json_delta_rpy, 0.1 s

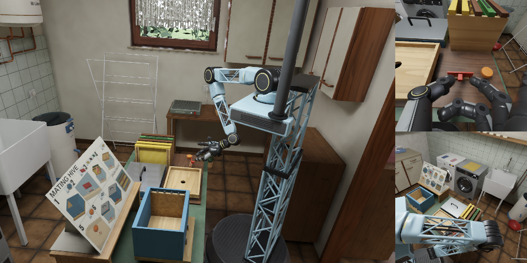R 445 56 91, 71 40 -58, 49 -87 0, 31, tips 0 -25 176, 30 126 155, 0 29 178, -30 -25 121. Camera -323 1296 1012, 48 -76 -45, -83 -56 6

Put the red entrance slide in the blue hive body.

{"arm": {"position": {"x": 0.1, "y": 0.0, "z": -1.1}}}
